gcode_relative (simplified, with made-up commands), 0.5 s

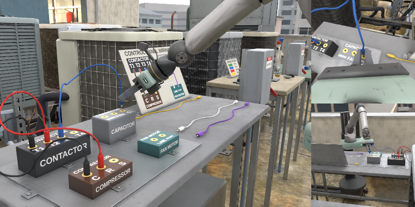R 741 -22 125, 77 -17 -62, -22 -98 0, 11. Base. Camera 641 851 328, 0 -97 -25, -100 0 1

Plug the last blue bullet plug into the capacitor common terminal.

G91 G1 X-0.5 Y0.3 Z-0.9 A0.1 B-0.6 C-0.4 S0.4
